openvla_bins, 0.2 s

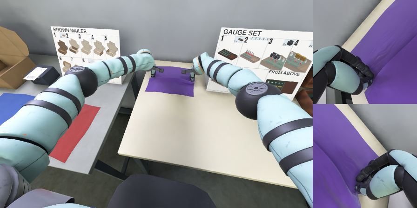R 209 -147 729, 3 60 80, 16 -79 59, 0, tips 12 34 103, 18 47 105, 3 47 104. L -20 -170 754, 3 60 80, -15 80 -59, 0, tips 11 -39 101, 18 -45 104, 3 -44 104. Base. Head 11 46. Camera 515, -3 -60 -80

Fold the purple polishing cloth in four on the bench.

128 128 128 128 128 128 48 128 128 128 127 130 127 129 129 128 128 128 128 128 128 128 47 128 129 128 127 125 127 128 127 128 128 128 128 128 128
